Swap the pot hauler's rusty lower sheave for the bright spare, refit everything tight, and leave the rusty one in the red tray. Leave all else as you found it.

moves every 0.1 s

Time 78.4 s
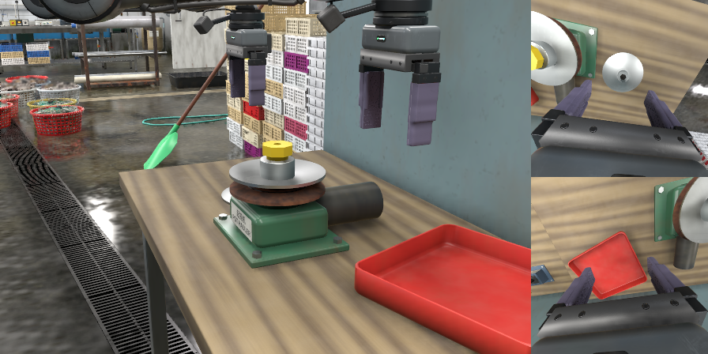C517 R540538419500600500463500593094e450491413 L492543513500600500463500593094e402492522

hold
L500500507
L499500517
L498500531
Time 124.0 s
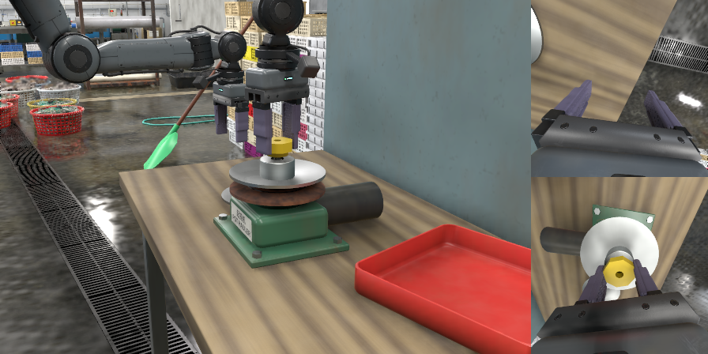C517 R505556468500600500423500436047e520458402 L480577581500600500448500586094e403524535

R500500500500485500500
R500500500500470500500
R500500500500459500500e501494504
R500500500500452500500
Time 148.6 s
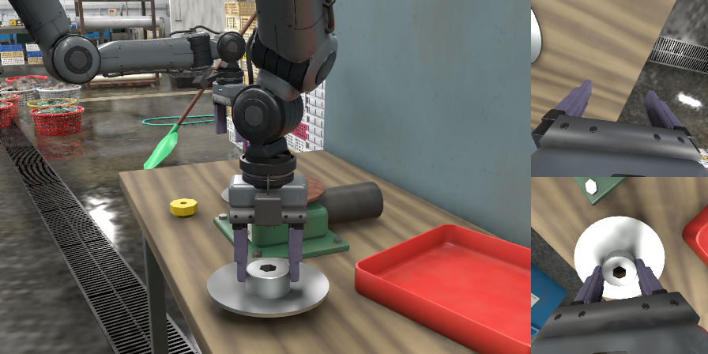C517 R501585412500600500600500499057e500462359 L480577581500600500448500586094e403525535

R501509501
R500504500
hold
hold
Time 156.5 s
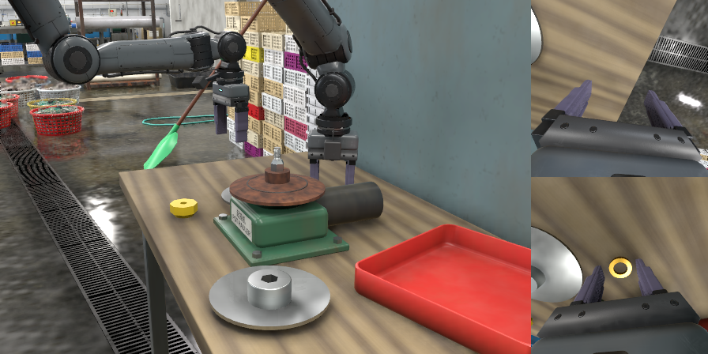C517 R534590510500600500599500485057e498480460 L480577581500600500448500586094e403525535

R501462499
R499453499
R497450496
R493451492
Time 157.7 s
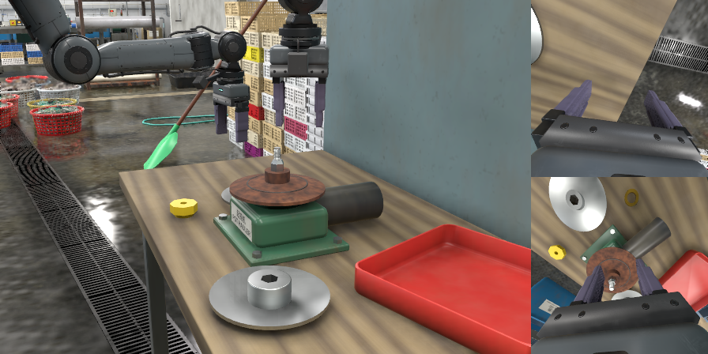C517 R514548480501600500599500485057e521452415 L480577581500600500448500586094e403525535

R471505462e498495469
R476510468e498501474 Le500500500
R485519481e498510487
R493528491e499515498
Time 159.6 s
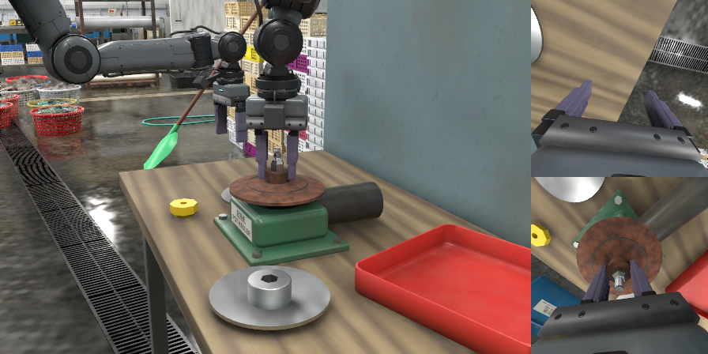C517 R505567468500600500599500485038e520461406 L480577581500600500448500586094e403524535

R500488500
R500477500
R500466500
R500456501
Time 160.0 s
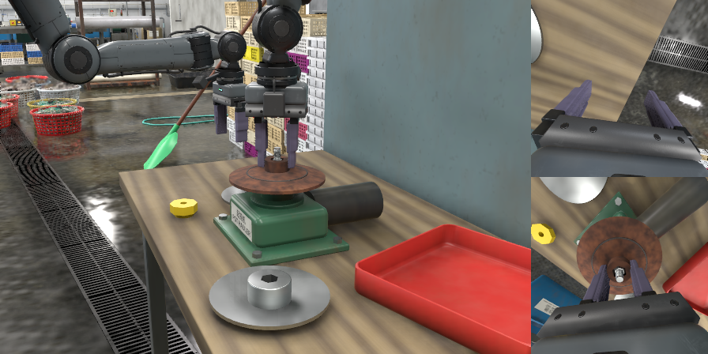C517 R505560468500600500599500485038e520458404 L480577581500600500448500586094e403525535

R500456501
R502461499e500480493
R509469494e500474489
R518476488e498473484
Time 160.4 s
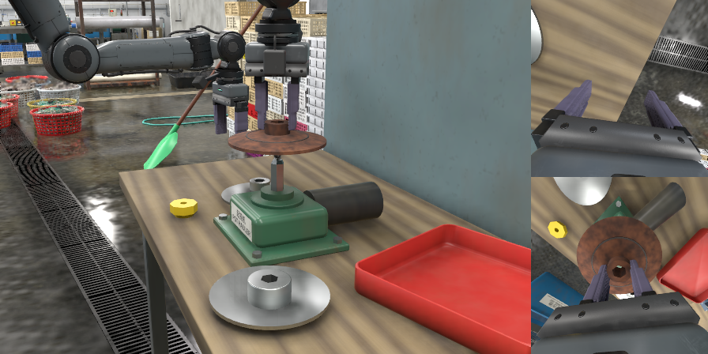C517 R506545467499600500599500485038e520448401 L480577581500600500448500586094e403524535

R528484477e494483475
R536490470e492493468 Le500501500
R539496466e490496468
R540498467
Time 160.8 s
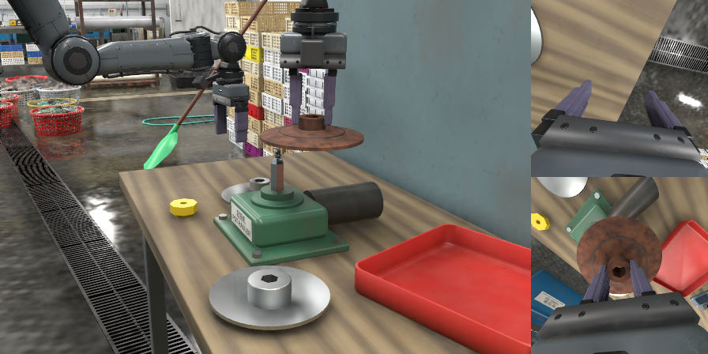C517 R520542455499600500599501485038e518444388 L480577581500600500448500586094e403525535

R540500467
R539501467
R539504466
R538507466
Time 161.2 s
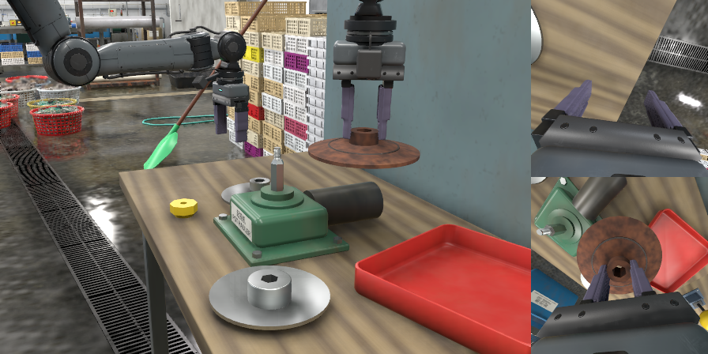C517 R538545441499600500599501485038e514445379 L480577581500600500448500586094e403525535

R538508467
R538510469
R537513469
R535516469
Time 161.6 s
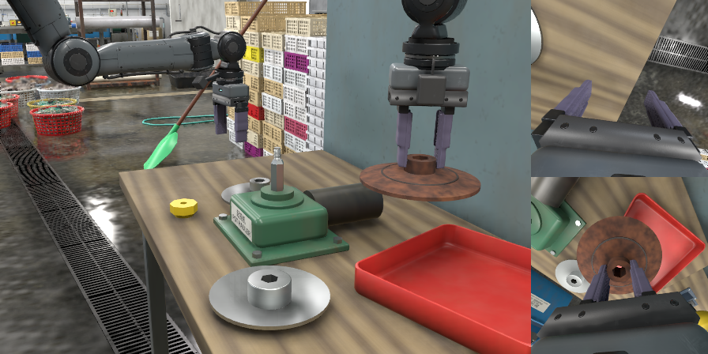C517 R555552428499600500599501485038e514449377 L480577581500600500448500586094e403525535

R533521471
R530526476
R523531482
R515532489
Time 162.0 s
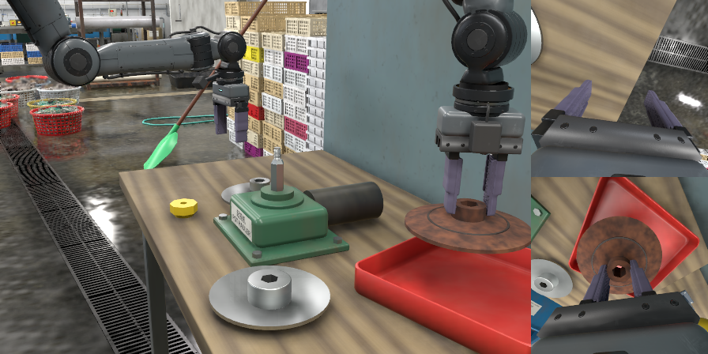C517 R568566417500600500599500485038e516456383 L480577581500600500448500586094e403525535

R507525495
R503514499
R502503501
hold
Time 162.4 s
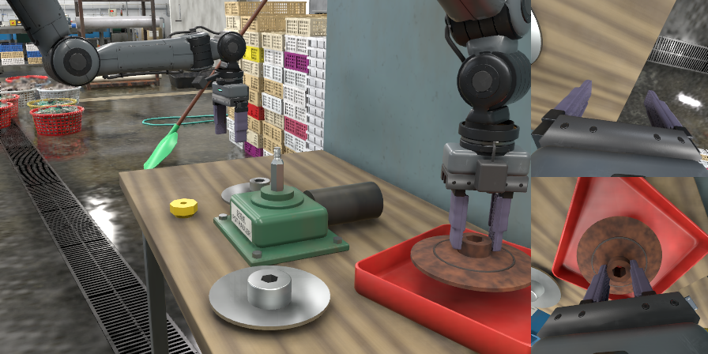C517 R569575416500600500599500485038e516461388 L480577581500600500448500586094e403525535

hold
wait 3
R503494499
R504494499
hold
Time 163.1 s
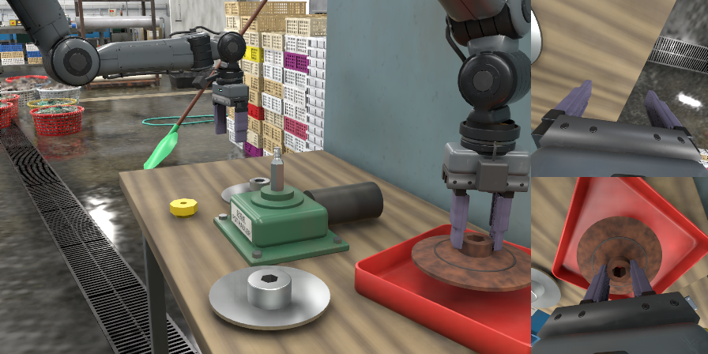C517 R569575416500600500599500485038e516461388 L480577581500600500448500586094e403525535

hold
hold
R502505500
R502514500
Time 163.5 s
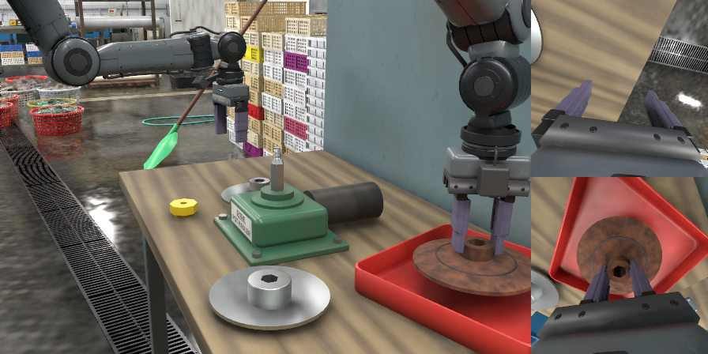C517 R570578416500600500599500485038e516462389 L480577581500600500448500586094e403525535

R501518500
R501516500
R502512499
R502507499
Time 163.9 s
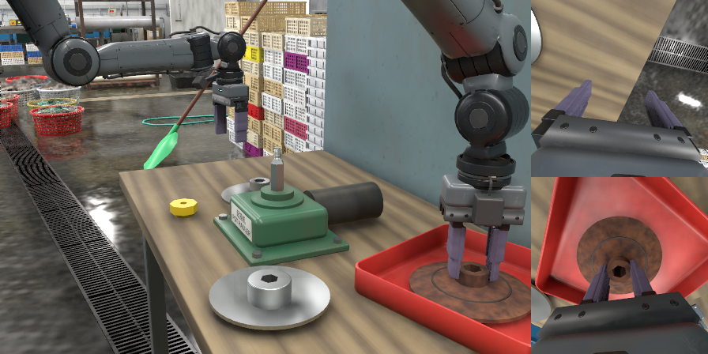C517 R569587416500600500599500485038e516469393 L480577581500600500448500586094e403525535

hold
R502497499
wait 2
R502501499500500500525
hold
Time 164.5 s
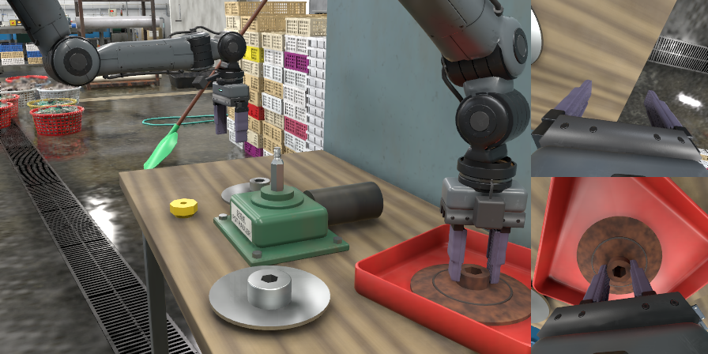C517 R570587416500600500599500485038e516469394 L480577581500600500448500586094e403525535

hold
hold
R498502500
hold
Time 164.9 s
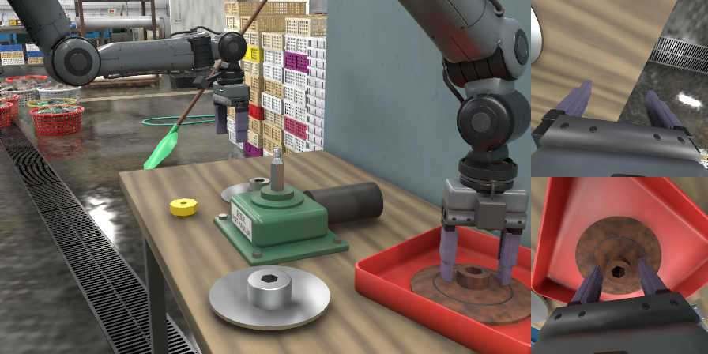C517 R570588416500600500599500485063e516470394 L480577581500600500448500586094e403525535

R499494500
R500484500
R499471502
R495460507500499500500
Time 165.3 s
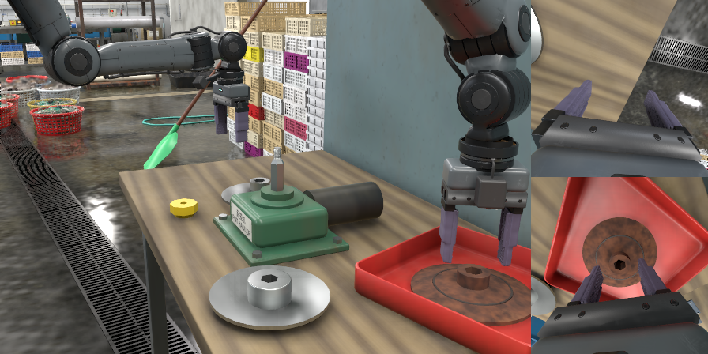C517 R569578417500600500599500485063e516465391 L480577581500600500448500586094e403525535

R490456515500498500500e498469482
R485460524500497500500
R480467532500496501500
R476474538500496501500
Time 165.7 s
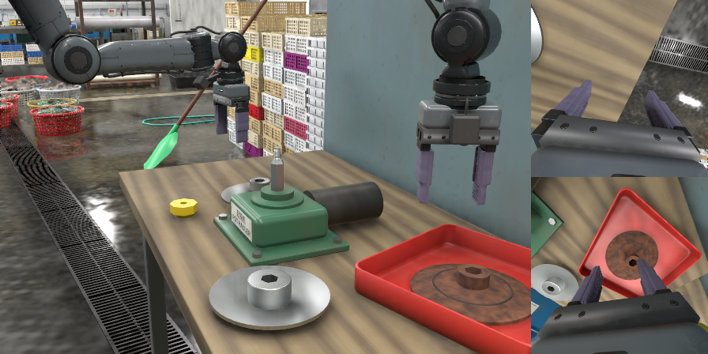C517 R562562428500600500600500490063e516454384 L481577581500600500448500586094e403525535

R475480540500495500500
R474485542500495500500
R473487543500495501500
R473487544500495501500
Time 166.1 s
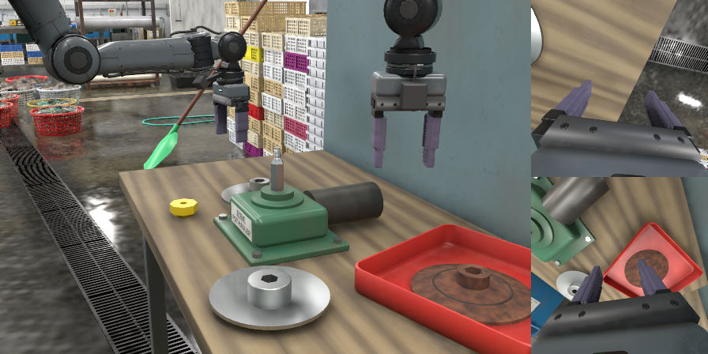C517 R549555446500600500600500498063e517451388 L480577581500600500448500586094e403525535

R473489543500495500500e508493523
R473491544500495500500
R473494544500495501500
R473497544500494501500
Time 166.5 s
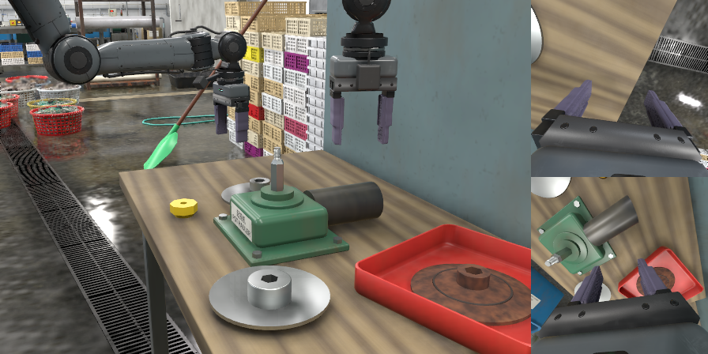C517 R536551465500600500600500506063e520449400 L481577581500600500448500586094e403525535

R472500544500494500500
R472503544500495500500
R472506544500495500500
R473509544500495500500
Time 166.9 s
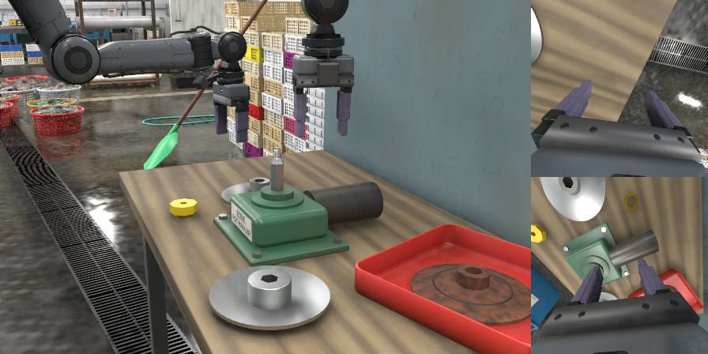C517 R523553484500600500599500514063e521451416 L480577581500600500448500586094e403525535

R474511544501495500500
R473512543501495500500
R473512543500495500500
R474514543500495500500e488510547
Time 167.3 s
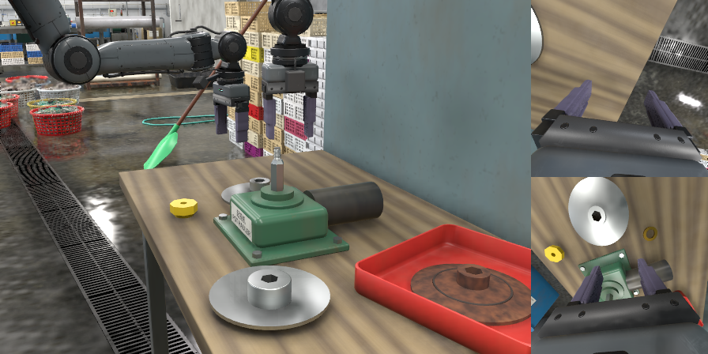C517 R510558503500600500598500522063e517456435 L480577581500600500448500586094e403525535

R474516542500495500500e485511545
R474519540500495500500e482513543
R478523534501496500500
R486528524501497500500
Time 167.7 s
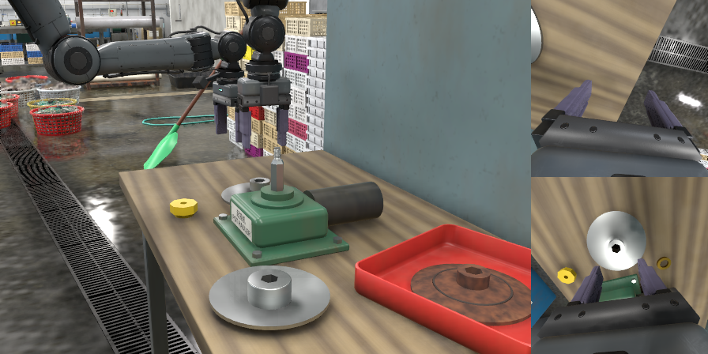C517 R499568519500600500596500528063e509462453 L480577581500600500448500586094e403525535

R493528513500498500500
R497523505
R500516500
hold
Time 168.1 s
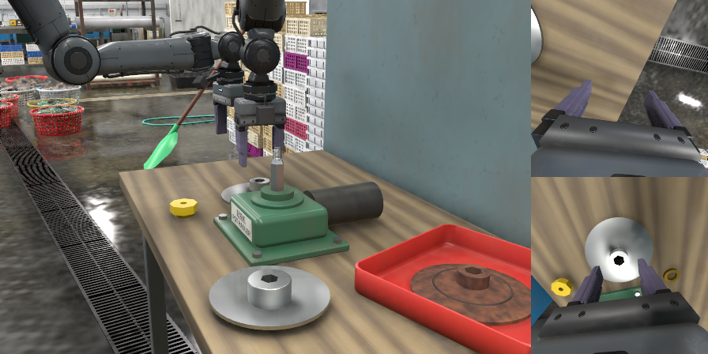C517 R498577521500600500596500529063e504469458 L480577581500600500448500586094e403525535

R500501500
hold
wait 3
R499500500
hold
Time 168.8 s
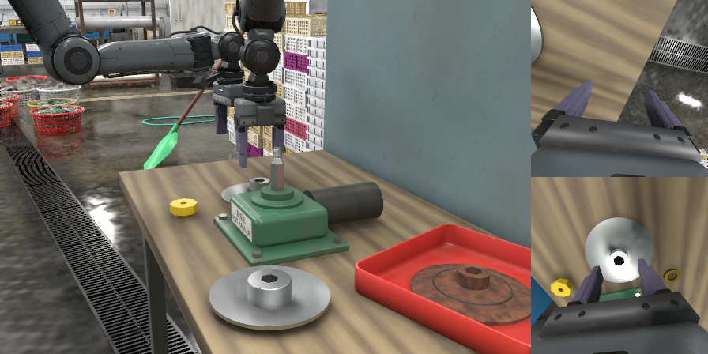C517 R498577521500600500596500529063e504469458 L480577581500600500448500586094e403525535

R499501500
hold
R500500500
R500501500
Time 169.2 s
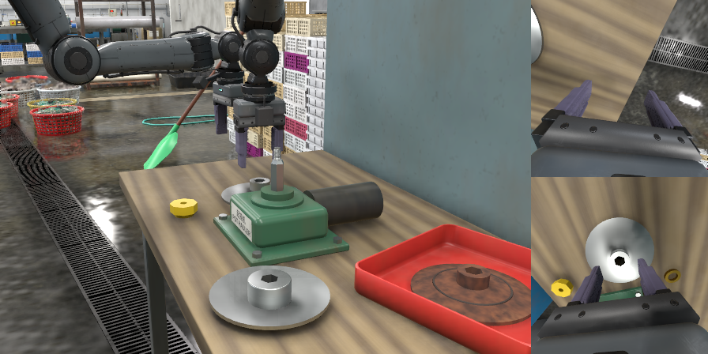C517 R498577521500600500596500529063e504469458 L480577581500600500448500586094e403525535

R500508500
R500515500
R499519500
R500520500
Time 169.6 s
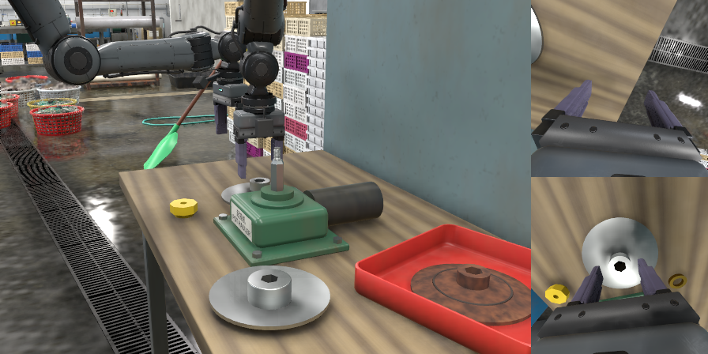C517 R498584521500600500596500529063e502473459 L480577581500600500448500586094e403525535

R500517500
R500512500
R500506500
hold
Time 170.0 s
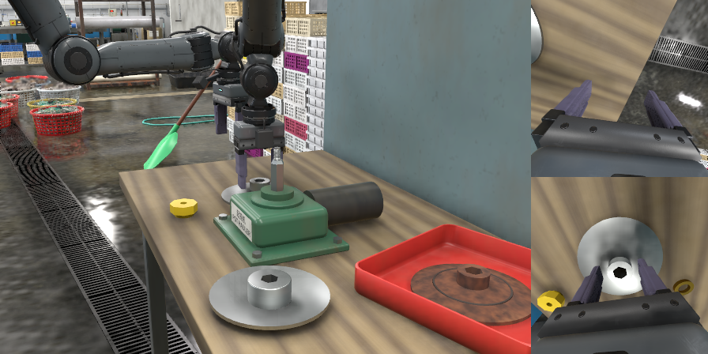C517 R498588521500600500596500529063e500476460 L480577581500600500448500586094e403525535

hold
R500500500500500500460
R500500500500500500460
R500500500500500500460
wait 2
R500500500500500500460
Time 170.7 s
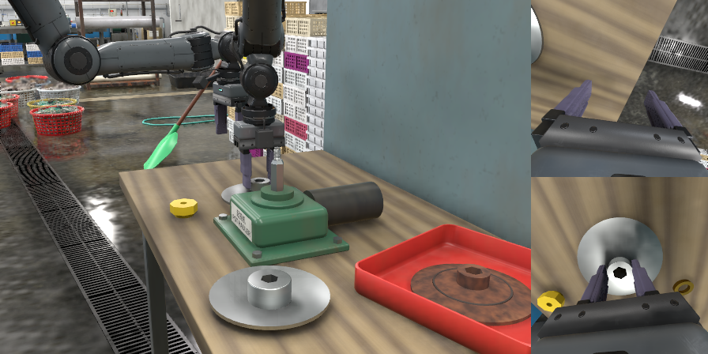C517 R498588521500600500596500529038e500476460 L480577581500600500448500586094e403525535

R500500500500500500462
hold
R500498500
R500489500
R500477500
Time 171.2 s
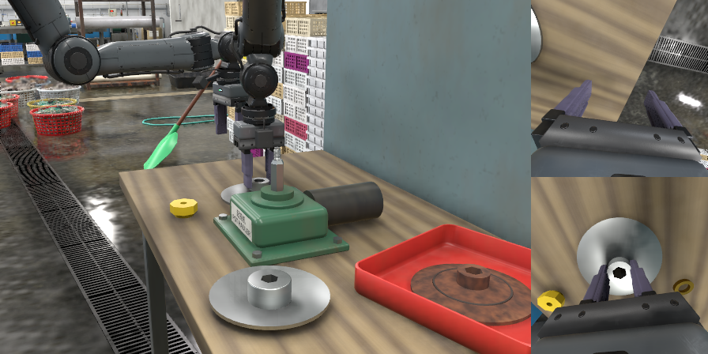C517 R497588520500600500596500529038e500476460 L480577581500600500448500586094e403525535

R502459502
R503442502
R503437498500502499500
R503441492500503500500
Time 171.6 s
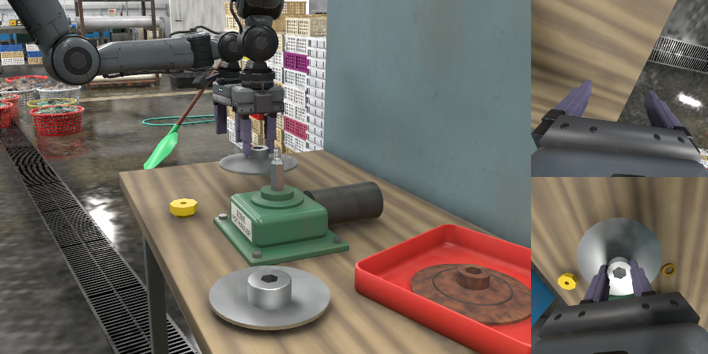C517 R497568520500600500596500528038e507464456 L480577581500600500448500586094e403525535

R503446484500504500500
R504449477500505500500
R506457468501508500500e517469464
R506465460501510500500e515470460 Le499500500
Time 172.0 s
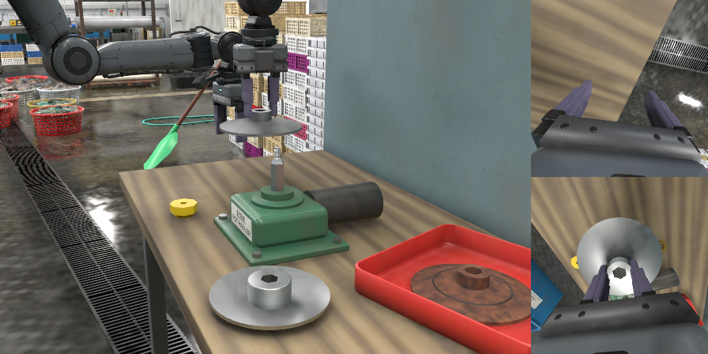C517 R499548509500600500598500520038e515451443 L480577581500600500448500586094e403525535

R506474453500511500500e512479455 Le499500499
R506482450500512500500e509478453
R506488449500513500500e506479452
R507492449500512500500e503490452 Le501501500
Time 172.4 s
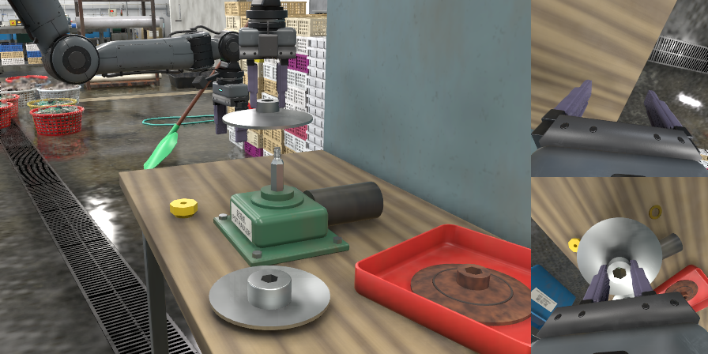C517 R502541488500600501600500501038e520443423 L480577581500600500448500586094e403524535

R506497450499512500500e501496450
R505501455500511500500e498501457 Le500498500
R504506471500507500500e498505472 Le500500500
R503509486500503500500e499507488 Le500502500
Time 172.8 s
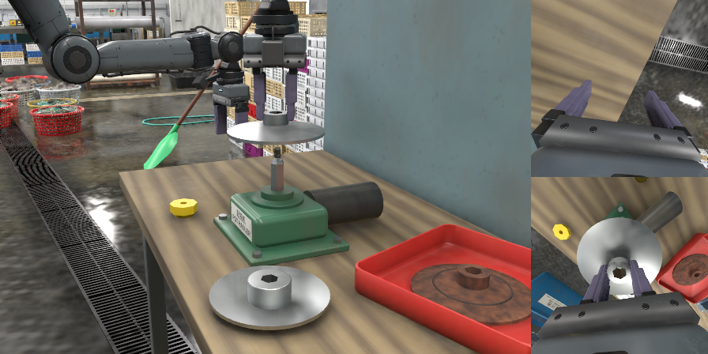C517 R505544469500600500599500486038e521444405 L480577580500600500449500586094e403524535

R502504497500501500500e500503497 Le501501500
Re500496500
hold
hold
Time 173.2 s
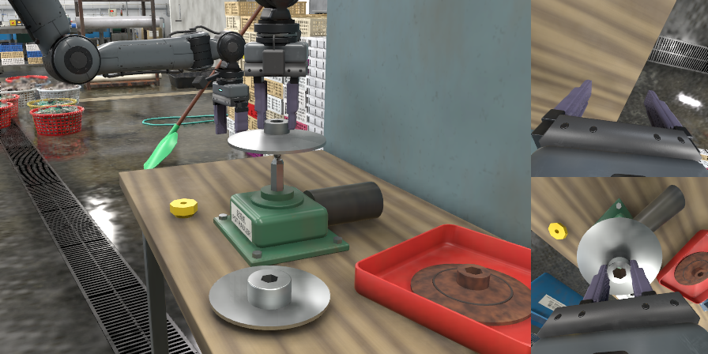C517 R505546468500600500599500485038e521445404 L480577581500600500448500586094e403525535

hold
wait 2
R502495501
hold
hold
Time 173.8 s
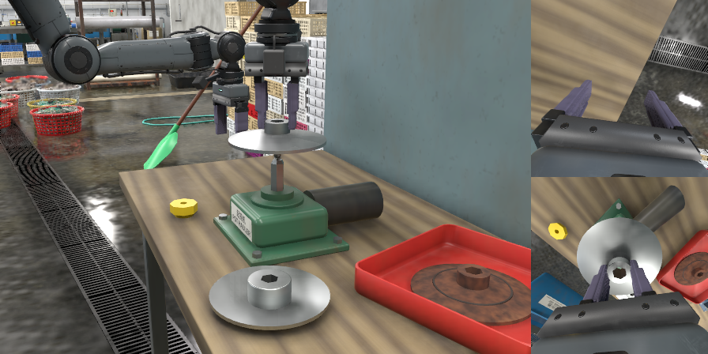C517 R505546468500600500599500485038e521445404 L480577581500600500448500586094e403525535

hold
R501501500
R501508500
R501512500
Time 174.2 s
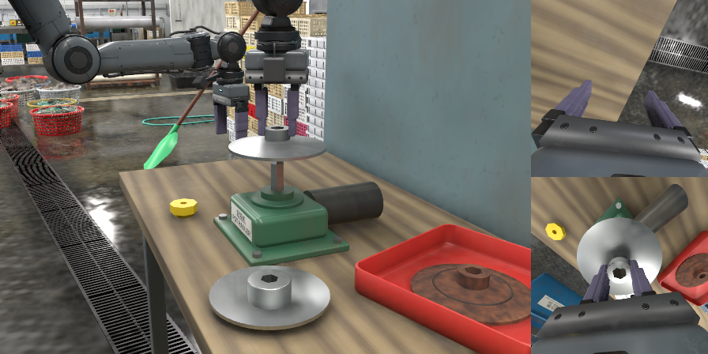C517 R505550468500600500599500486038e521446405 L480577581500600500448500586094e403525535

R501512500
R501512500
R501512500
R501511500
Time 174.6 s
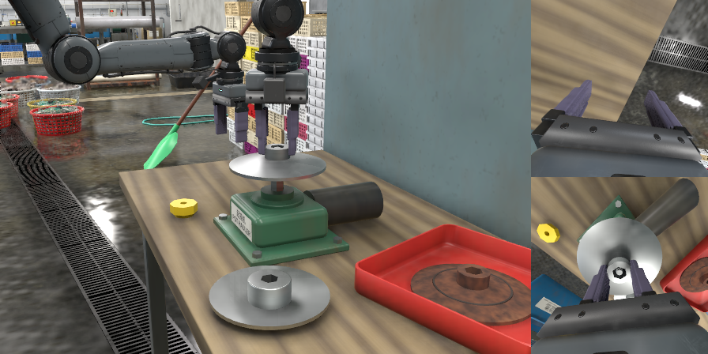C517 R505558468500600500599500485038e521451406 L480577581500600500448500586094e403525535

R501508500
R501502500
hold
hold
hold
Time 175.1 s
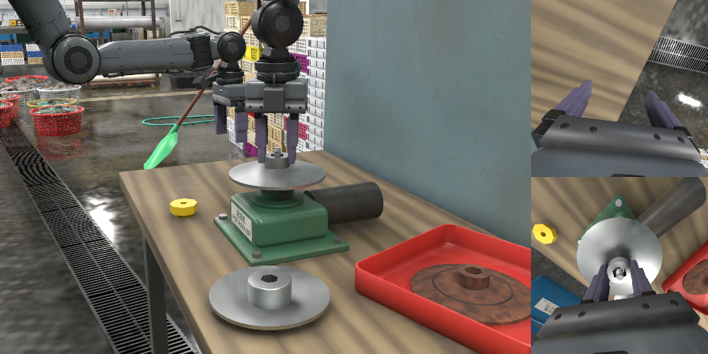C517 R505561468500600500599500485038e521453407 L480577581500600500448500586094e403525535

R501502500
R501510500
R501511500
R501507500
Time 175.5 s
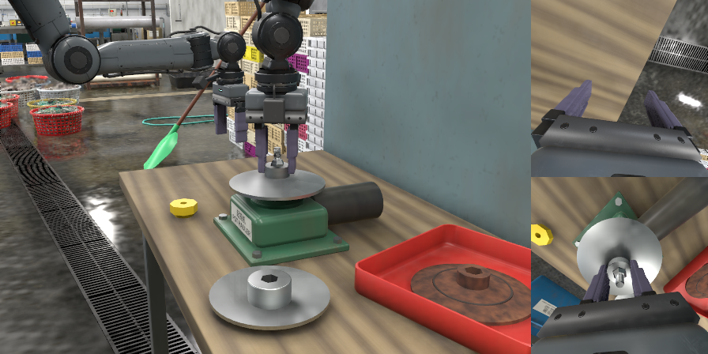C517 R505565468500600500599500485038e520456408 L480577581500600500448500586094e403525535

R501501500
R501497500
hold
hold
R501500500500500500526
